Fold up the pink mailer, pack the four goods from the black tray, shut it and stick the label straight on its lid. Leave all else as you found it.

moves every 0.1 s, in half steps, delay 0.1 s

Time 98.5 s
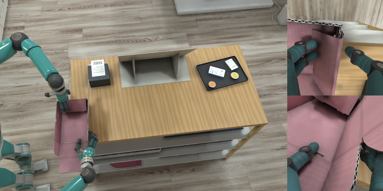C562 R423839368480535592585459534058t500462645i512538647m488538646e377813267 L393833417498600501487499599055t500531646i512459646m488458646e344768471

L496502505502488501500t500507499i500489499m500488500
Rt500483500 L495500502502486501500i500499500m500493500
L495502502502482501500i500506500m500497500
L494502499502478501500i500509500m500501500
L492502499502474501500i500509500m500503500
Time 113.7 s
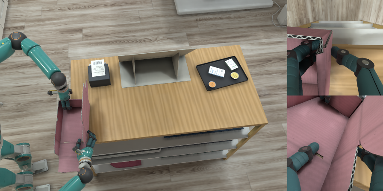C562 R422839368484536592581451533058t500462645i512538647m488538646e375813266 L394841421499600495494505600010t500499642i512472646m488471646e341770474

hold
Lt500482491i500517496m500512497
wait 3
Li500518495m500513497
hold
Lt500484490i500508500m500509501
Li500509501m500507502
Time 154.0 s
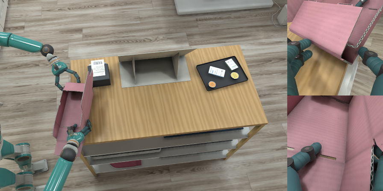C562 R415841387508549587596473507057t500467644i512545646m488538647e386796268 L397832443551548429414528458084t500551646i512450646m488450647e293787493

L511488474563528511500
L505490478569510511500
L502492481568496509500
L501498487545494503500t500498500i500503501
R503526499 L502502495517498501500t500495500i500506501m500503500
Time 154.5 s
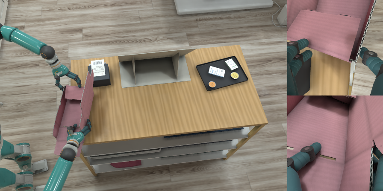C562 R415841388508549587596472507058t500467644i512545646m488538647e387796268 L398829438538584462408536488086t500551646i512447647m488450647e308772492

Lt500493500i500506500m500505500
L502504501501502503500
hold
Lm500504500
Lt500496500i500504500m500503500
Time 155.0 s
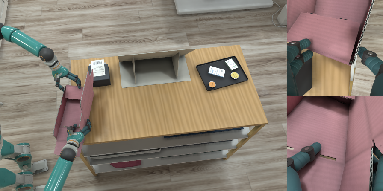C562 R415841388508549587596472507058t500467644i512545646m488538647e387796268 L399829438538586465408537489082t500549646i512449647m488451647e310771491

Lt500498500i500503500m500502500
L502504501504502502500t500499500i500502500m500501500
L503502497517506501500i500501500
L508502493526512501500t500500499m500501500
L509502489523516502500
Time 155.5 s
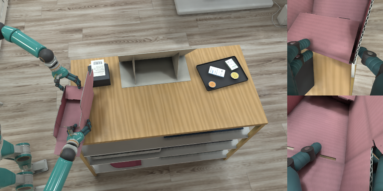C562 R415841388508549587596472507058t500467644i512545646m488538647e387796268 L398829438537588472407537495082t500549646i512448646m488451647e311771491

L507504484515520505500
L505506478515520511500t500499500e543498482
L506512472518518519500
L507520466518518528500t500501501m500499501
R501526503497500497500 L505530465518518534500t500499500m500501500
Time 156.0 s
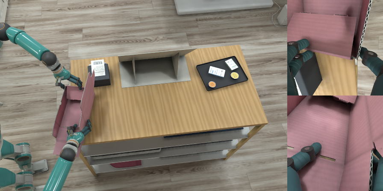C562 R415841387508550586596472507058t500467644i512546646m488538647e386795268 L400828438528595485405530511084t500550645i512446645m488450646e319769488

L502540466518520539500
L501550463515522540500t500498500m500501501
L497548463508520532500
R506504501500500500500 L506504501498500499500
hold
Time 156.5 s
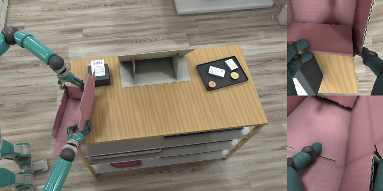C562 R414841387508550586596472507058t500468643i512548646m488538647e386795268 L401828438514599497402515516086t500551645i512446645m488451644e332768481

L506504501
hold
hold
Rt500498501i500495500m500499500
hold
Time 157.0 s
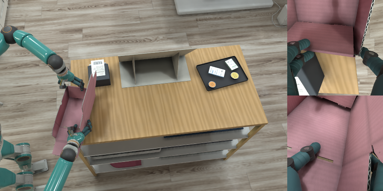C562 R415840387508550586596472507060t500465645i512545646m488538647e386795267 L402828438516599496403517516084t500551645i512448646m488453646e330768482

R498510499 L502506496503500499500
R498516499 L503500493507496490500
R499520502499500497500i500496500 L502498490510496483500
R499524502t500497500 L500498489513496480500
R500528500497500497500 L499500487512498483500
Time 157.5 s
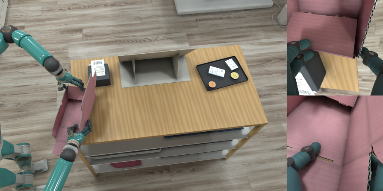C562 R415840387508549587595471507059t500466645i512545646m488538647e386795267 L402827437525597503404525514084t500551645i512449646m488452647e329768483

L499504487509504489500t500500501m500498500
L499506487507510494500t500500501m500498500
L500506489503512497500t500499500
L501504492499510497500t500499500
hold
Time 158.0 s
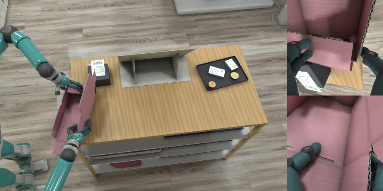C562 R415841387508549587595471507058t500466644i512545646m488538647e386796268 L401827434534594508408531522085t500552646i512449646m488450647e329768483

Lt500498500
L504502502499500502500i500501501
hold
hold
L501500507479502493500i500502500
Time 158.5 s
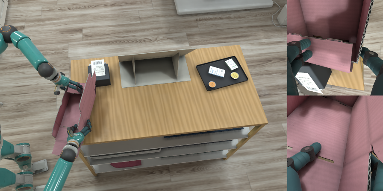C562 R415841387508549587595471507058t500466644i512546646m488538647e386796268 L401827434534594506408532523085t500552646i512450647m488450647e328768483

L497496516455502482500t500497500
L494498528434490477500i500501500
L493504534421480476500i500499500e381498541
L494508537421476480500
L498512534427478487500
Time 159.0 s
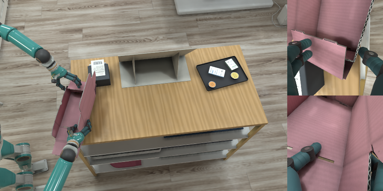C562 R415841387508549587595471507058t500466644i512546646m488538647e386796268 L400826439550579464414551493084t500551646i512451647m488450647e307768492

L500516530432480491500
L502522529433480503500t500498500
L505528524435486513500
L511524509455506517500
L515514496481528518500
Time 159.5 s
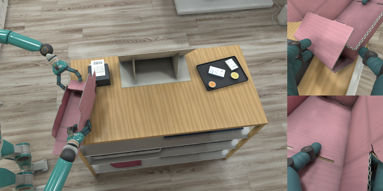C562 R415841387508549587595471507058t500466644i512546646m488538647e386796268 L400830445557548433418531452084t500551645i512450647m488449647e294782494

L516500483510540513500m500501500
L515494476530542507500
L510494472550540507500i500501500
L509494471566534510500
L507496475583520511500i500501500
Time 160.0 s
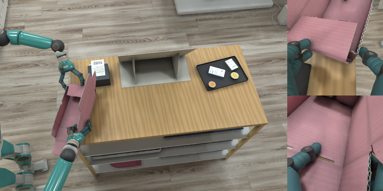C562 R415841387508549587595471507058t500467644i512546646m488538647e386796268 L402829441529568433405530489083t500550645i512450646m488450647e310783490

L506496481588508509500
L506496492561502505500m500501500
L504500495525500502500
L503502499
Li500500501
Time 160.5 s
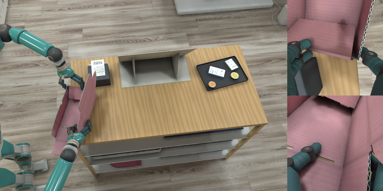C562 R415841387508548587595471507058t500467644i512546646m488538647e386796268 L403828438523593472404527508083t500551646i512450646m488451647e321770487

L502504501502504501500t500499500i500504501m500504500
L506504507505518502500i500513500m500512500
L507504514508536506500t500500499i500512500e524496486
L506504516514542504500t500499500i500512500m500512500
L504506515515540500500t500499500i500512500m500512500
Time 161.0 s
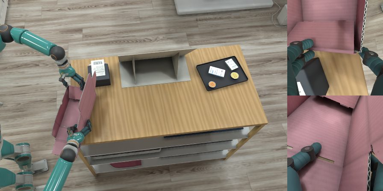C562 R415841387508549587595471507058t500466644i512546646m488538647e386796268 L404827440518594473407525525078t500551645i512455647m488456647e324770486

R501526498 L504508511511530500500i500512500m500512500
L504508506506520501500i500512500m500505500
L505508504504512502500i500512500m500505500
L505508502502506501500t500498500i500506500m500501500
L506508501t500488500i500506499m500507499
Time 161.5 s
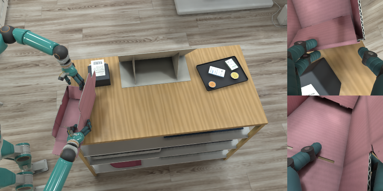C562 R415841387508549587595471508058t500467644i512546646m488538647e386796268 L405827442515596475414525545070t500551645i512461647m488466646e327770484

L507508499t500478498i500513497m500513497
L507506499500500500500t500471496i500519496m500519496
L507506499t500475495i500521496m500518496
L504506500t500482495i500520496m500510498
L505506502502500501500t500508503i500498502m500485504
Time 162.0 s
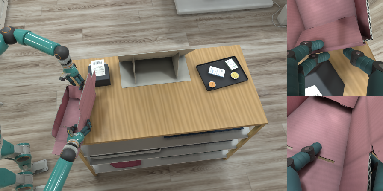C562 R415841387508549587595471508058t500467644i512546646m488538647e386796268 L407827440516595474415527545024t500520642i512474645m488485642e328770483

L505504502501500498500t500514505i500494503m500481505
L508504501t500516505i500492503
L510504498t500508502i500494502m500483503
L510504498501500498500t500501500m500484503
Lt500498499m500484502
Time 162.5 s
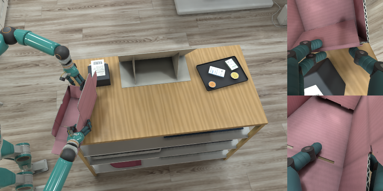C562 R415841387509548587595470507057t500467644i512546646m488538647e386796268 L408828441517595474415528545044t500534646i512469647m488476645e328771483

L505502498500500500500i500499500m500484502
Lt500498500m500484502
Lt500499500i500501499m500484502
L504502495i500503499
L502502495505500494500i500504499m500484501
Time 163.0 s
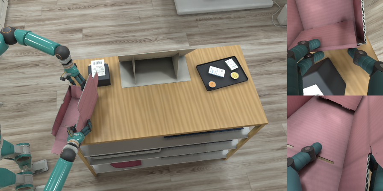C562 R415841387509548587595470507057t500467644i512547646m488538647e386796268 L408828441518595473415529545045t500531646i512465647m488472646e328771483

R501526498497500501500 L499498493521496479500i500505499
R501526498497500503500 L495494491531496466500i500506499m500484501
R501526498497500503500 L493492490527506459500i500507499m500485501
R501526498497500503500 L490498489518520464500i500507499m500490501
L493500492508536477500i500502500m500500501
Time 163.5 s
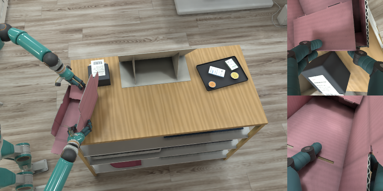C562 R415841387508548587596473506058t500467644i512547646m488538647e386796268 L407826440542590490425540552050t500531646i512470646m488458647e322769486

R499526497 L497502492503550497500i500499500m500510499e489490506
L501506492505560518500m500512499
L506508487512566532500m500510499
L505512485520568538500
L502518486531568538500m500503500
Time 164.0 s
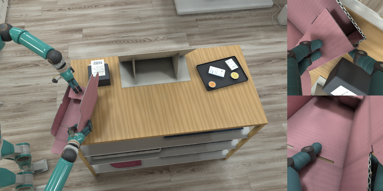C562 R415841387507548587596474507058t500467644i512547646m488538647e386797268 L407827437525595479458530586046t500532646i512470646m488467647e324768485

L499522487539566535500m500503500
L498524490541560527500m500504500
L496528494539554515500t500497500m500506500
L492532499537546506500
L490536502530538500500t500495499m500507500e518498484
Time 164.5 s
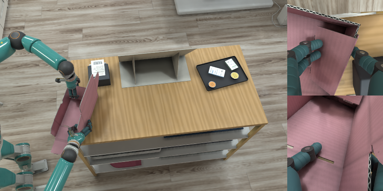C562 R415841387507548588596474506058t500467644i512547646m488538647e386797268 L406830433500600505509495599050t500535646i512470646m488466646e343767472

L490538507523528502500t500493499m500507501
L491538511516514503500t500491498m500507501
Lt500489498i500502502m500506502
Lm500506502
Lt500486498i500502503
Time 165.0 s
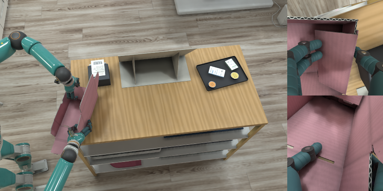C562 R415841387507548588596474506057t500468644i512547646m488538647e386797268 L406830432504599514524485596051t500538646i512469645m488469645e344765470

L493530516499500508500t500496498i500491503m500495503
L493514521467496516500t500497498i500489503m500493503
L495498522439484519500t500498498i500487502m500492502
L503484519435458508500t500500499i500495499m500494501
L505480513449438501500t500501500i500500499
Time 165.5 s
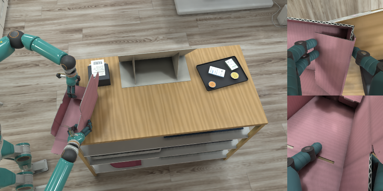C562 R415841387507548587596474507058t500468644i512547646m488538647e386797268 L405829435495598481514519597059t500536645i512458648m488462648e340768474

L504488511468436492500t500502500i500502499m500499499
L503496508482442487500t500502500e439494538
L501498507485444485500t500502500
L503500508489440486500m500500499
L507502510493430492500t500501500
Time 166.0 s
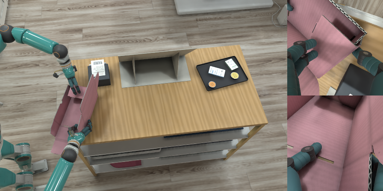C562 R415841387507548587596474507058t500467644i512547646m488538647e386797268 L406826436522589461465545582063t500540645i512459647m488460647e325770485

L509502510495422498500t500501501
L511504514488434517500t500501501
L514508517475452537500t500501501
L516514518461476548500
L512514516453496547500
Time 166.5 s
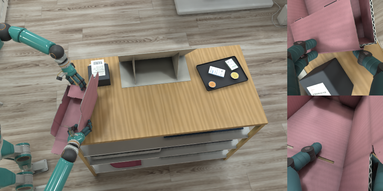C562 R415841387507548587596474507058t500467644i512547646m488538647e386797268 L409826440528589464421543544064t500541646i512459647m488460646e321768487

L493516516461510529500
L471520516477518507500m500501501
L456518511488508497500t500496499i500503499m500506500e460504521
L452510505496490494500t500493499i500506499m500509500
L459508493502462496500t500490499i500508499m500512500
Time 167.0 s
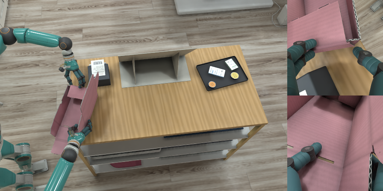C562 R415841387507548587596474507058t500467644i512547646m488538647e386797268 L404828443515580441417542537065t500540645i512460647m488456646e323775486

L472508483503438499500t500503500i500499500m500504500
L488506482502448501500
L507506484m500499500
L522506490502496501500
L525506494506498501500
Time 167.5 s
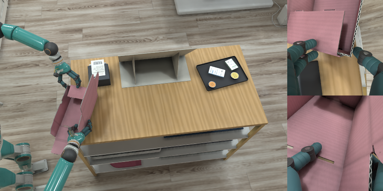C562 R415841387507548587596474507058t500467644i512547646m488538647e386797268 L401828440535580451410543506064t500541645i512460646m488461646e309769491

L519506497m500499501
L510506498503500499500t500498501
hold
Lt500497500
Li500501500
L504506495515498505500t500496500
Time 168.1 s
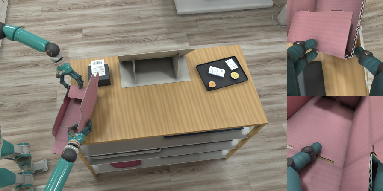C562 R415841387507548587596474507058t500467644i512547646m488538647e386797268 L403828440536581453410543506067t500543646i512459646m488459647e312769490

L504506491534492511500
L505508489550488516500m500501500e555468479
L507512490557486515500t500496500e571472468
L507516490561484510500i500501501m500503501
L506518492563484506500
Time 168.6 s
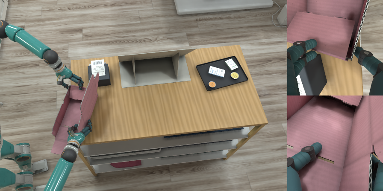C562 R415841387507548587596474506058t500468644i512547646m488538647e386797268 L403828438532593484407534510066t500542646i512460646m488458646e321763487

L504516495547488503500
L505516498523496504500t500496499m500504501
Lm500504501
Li500499500
L504514502
